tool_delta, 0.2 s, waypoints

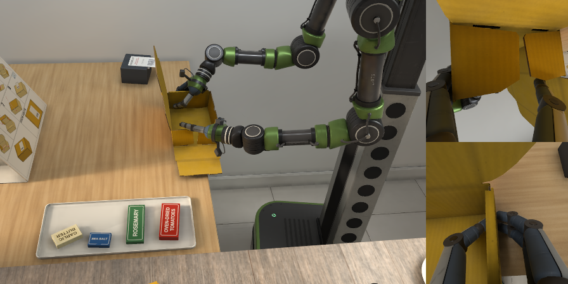R -92 1069 1513, -68 73 -6, -13 -4 99, 5, tips 0 -16 144, 12 6 144, -12 6 144. L 15 1022 1324, -46 35 82, -89 -20 -41, 126, tips 0 75 145, 12 -74 146, -12 -74 147. Base. Camera 1096, 3 64 77, 100 -5 0

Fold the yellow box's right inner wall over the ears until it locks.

R491499509500506499495t500508497i500496498m500496499 L501501500501500500499t500499500i500500500m500500500 B500500501
